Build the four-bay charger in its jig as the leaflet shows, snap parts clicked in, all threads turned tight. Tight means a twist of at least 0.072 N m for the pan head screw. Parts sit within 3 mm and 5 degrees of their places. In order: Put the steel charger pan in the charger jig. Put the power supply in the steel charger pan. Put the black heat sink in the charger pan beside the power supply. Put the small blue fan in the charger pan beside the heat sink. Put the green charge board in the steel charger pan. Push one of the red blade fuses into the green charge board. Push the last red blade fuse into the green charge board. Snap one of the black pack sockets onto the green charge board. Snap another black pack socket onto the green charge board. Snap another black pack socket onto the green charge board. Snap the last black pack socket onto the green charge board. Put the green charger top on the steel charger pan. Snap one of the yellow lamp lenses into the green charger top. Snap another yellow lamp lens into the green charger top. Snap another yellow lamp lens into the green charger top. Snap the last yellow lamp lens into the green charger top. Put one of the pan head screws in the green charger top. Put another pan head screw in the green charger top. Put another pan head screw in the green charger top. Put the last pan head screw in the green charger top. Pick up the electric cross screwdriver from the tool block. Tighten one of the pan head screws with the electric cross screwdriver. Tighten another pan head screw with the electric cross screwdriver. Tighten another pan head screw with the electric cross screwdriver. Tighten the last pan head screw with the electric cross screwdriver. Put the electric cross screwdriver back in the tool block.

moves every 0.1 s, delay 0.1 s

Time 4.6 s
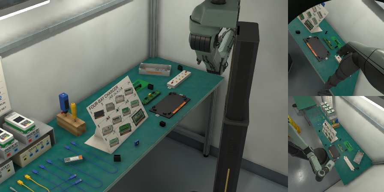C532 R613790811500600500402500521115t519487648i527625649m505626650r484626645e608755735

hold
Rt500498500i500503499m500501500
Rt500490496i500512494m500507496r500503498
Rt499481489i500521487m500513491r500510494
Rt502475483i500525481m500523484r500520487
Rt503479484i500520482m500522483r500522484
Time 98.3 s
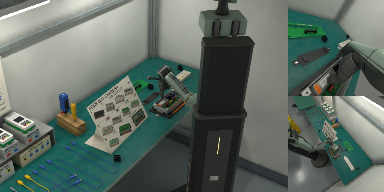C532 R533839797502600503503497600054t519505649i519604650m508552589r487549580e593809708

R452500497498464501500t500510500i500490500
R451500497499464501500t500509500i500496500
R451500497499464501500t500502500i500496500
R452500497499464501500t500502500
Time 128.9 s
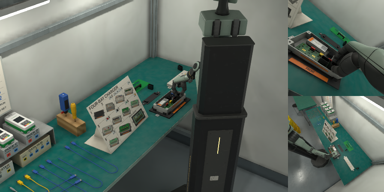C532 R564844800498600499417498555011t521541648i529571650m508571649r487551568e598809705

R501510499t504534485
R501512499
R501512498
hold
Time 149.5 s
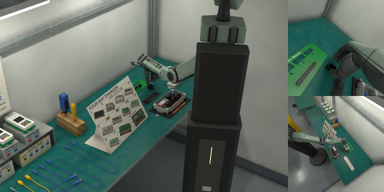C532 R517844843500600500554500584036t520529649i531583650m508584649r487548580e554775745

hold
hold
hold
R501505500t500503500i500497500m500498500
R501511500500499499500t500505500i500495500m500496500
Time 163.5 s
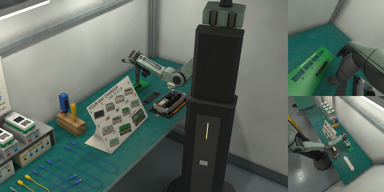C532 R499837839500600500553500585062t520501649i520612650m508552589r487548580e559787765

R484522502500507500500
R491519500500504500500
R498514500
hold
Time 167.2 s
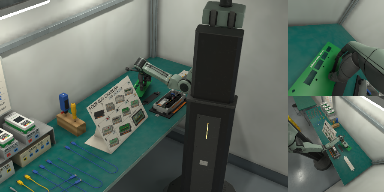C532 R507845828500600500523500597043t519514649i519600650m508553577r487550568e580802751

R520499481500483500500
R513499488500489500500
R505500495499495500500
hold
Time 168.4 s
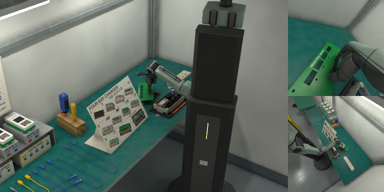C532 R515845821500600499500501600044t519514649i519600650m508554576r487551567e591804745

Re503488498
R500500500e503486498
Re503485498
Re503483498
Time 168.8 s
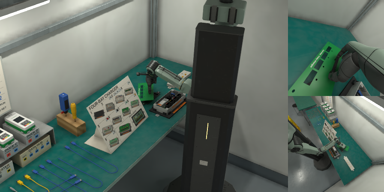C532 R515845821500600499500501600044t519514649i519600650m508554576r487551567e592798745

Re503481498
Re502480499
Re502480499
Re502480499
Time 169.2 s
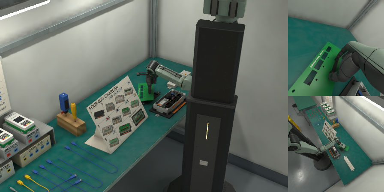C532 R515845821500600499500501600044t519514649i519600650m508554576r487551567e592790745

Re501480499
Re501480500
Re500480500
Re500480500
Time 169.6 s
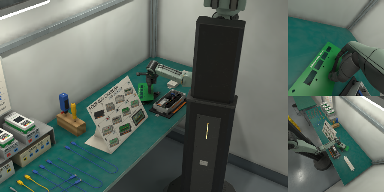C532 R515845821500600499500501600044t519514649i519600650m508554576r487551567e592781745

Re500483500
Re500486500
Re500488500
R500498500e500490500
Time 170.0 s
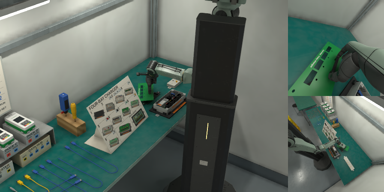C532 R515845821500600499500501600044t519514649i519600650m508554576r487551567e591774745

Re500493500
hold
hold
hold
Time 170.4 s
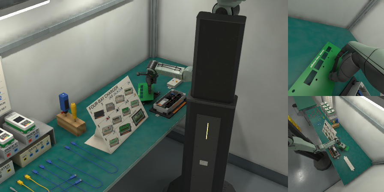C532 R515845821500600499500501600044t519514649i519600650m508554576r487551567e591772745

R502488498500497500500
R503477497500494500500
R505474495500486501500
R509477492500479501500
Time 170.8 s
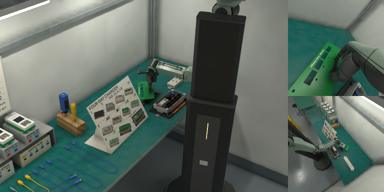C532 R516839820500600499493501600044t519514649i519600650m508554576r487551567e596773743

R510483491500476500500
R510489491500475500500
R509494491500474501500
R510497490500474501500
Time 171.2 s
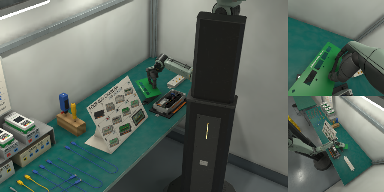C532 R520832816500600499457501590044t519514649i519600650m508554576r487551567e606775737

R510498490500475500500
R510499491500475500500
R509499491500475501500
R510500491499475501500
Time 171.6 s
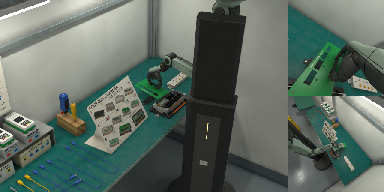C532 R524832812500600500425500567044t519514649i519600650m508554576r487551567e611775733

R510499491499475500500
R510499491500474500500
R510499490500474500500
R510500490499474500500
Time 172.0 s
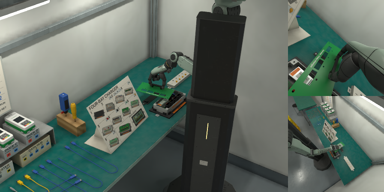C532 R529832808499600500406499533044t519514649i519600650m508554576r487551567e611775734

R510500491499474500500
R510500491499474500500t502540491
R510500491499474499500
R510500491499474499500
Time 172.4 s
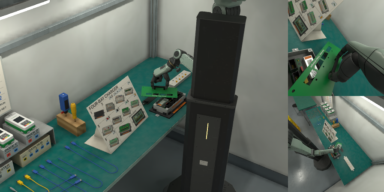C532 R533832803499600500400499494044t519514649i519600650m508554576r487551567e608775738

R510500490499474499500
R510499490499475500500
R510500490499475499500
R510500491499474499500
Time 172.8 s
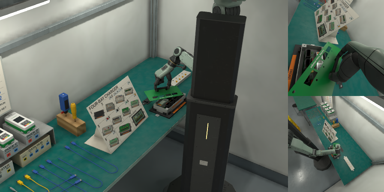C532 R537832799498600500410498456044t518514649i519600650m508554576r487551567e606774743

R510500490499474499500
R510501491500475499500
R509504492500479499500
R506506494499484499500
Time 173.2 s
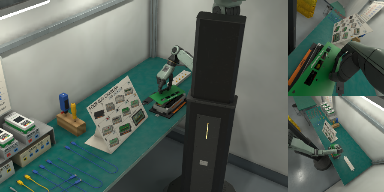C532 R541832795498600500433499426044t518514649i519600650m508554576r487551567e603773748

R504508496499491499500
R502509499
R500506500
R500502500500500499500
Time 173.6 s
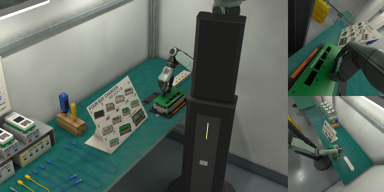C532 R543836794499600499442498419044t518514649i519600650m508554576r487551567e602773749

hold
hold
hold
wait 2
R500502500
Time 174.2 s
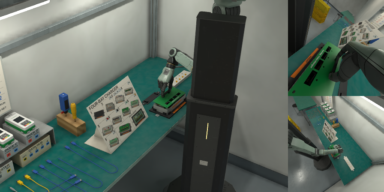C532 R543836794499600499442499418044t518514649i519600650m508554576r487551567e602773749

R500505500501500499500
R500507500
R500507500501500500500
R500506500
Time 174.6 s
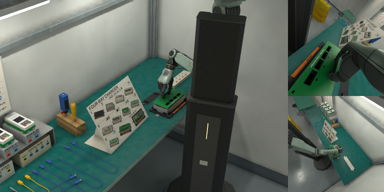C532 R543839794500600500442500418044t518514649i519600650m508554576r487551567e601773749

R501506499
hold
Rt505540491
hold
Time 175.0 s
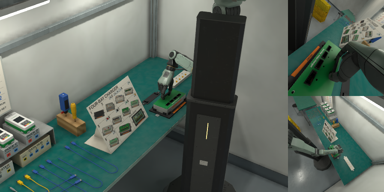C532 R543841794500600500442500418044t518514649i519600650m508554576r487551567e601773749

hold
Rt502521497i502480498
Rt499500500i500500501
Ri500501500
Rt500499500
Ri500501500
R499499500i500501500
Rt500497500i500505500m500500501r500500501
Rt501492500i500507500m500499506r500498506
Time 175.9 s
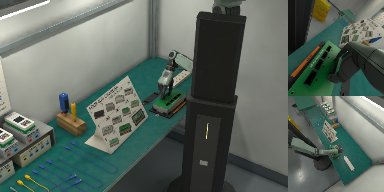C532 R543841794500600500442500418049t518510649i518603650m508554576r487551567e601773749

Rt502491500i501507500m500498509r500497509
R500499500t502495500i501503500m500498509r500498509
R501494500t501500500i501500500m500500507r500499506
R501488500i500498500m500501505r500500504
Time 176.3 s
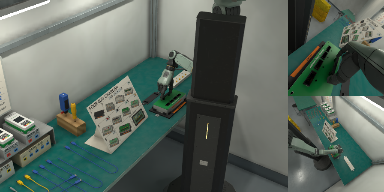C532 R543840794500600500442500418059t520502649i519609650m508552585r487548576e602773749

R500485500t500502500
R500486500
R500492500r500500501
hold
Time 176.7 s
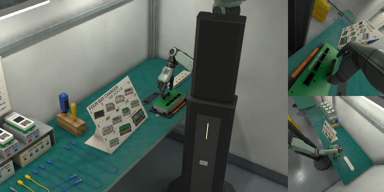C532 R543834794500600501442500418057t519504649i519608650m508553589r487548579e602773749

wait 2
Ri500501500
Rt500496500i500505500
Rt500490501i500511500
Rt500485500i500514499
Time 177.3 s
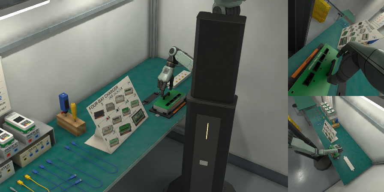C532 R543834794500600500442500418060t519502649i519611650m508553589r487548580e602773749

Rt500487498i500512498
hold
Rt500496499
hold
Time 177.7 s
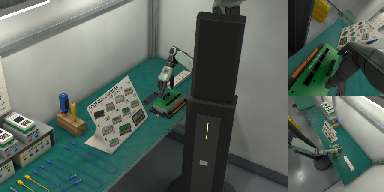C532 R543834794500600500442500418082t519488647i519625648m508553589r487548580e602773749

hold
R503496508500503500500t500509501i500497501
R506493517500508500500t500513502i500493502
R508494524500511500500t500514501i500490502
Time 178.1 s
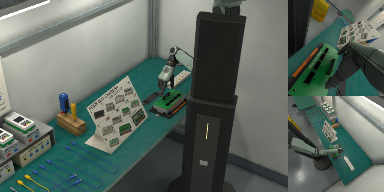C532 R544833797500600500438500422074t520494649i519622649m508553589r487548580e602773750

R509498527500512500500t500512500i500489501
R509500528500513500500t500510500i500490500
R509500528500513500500t500509499i500491500
R509499528501513500500t500509494i500490500
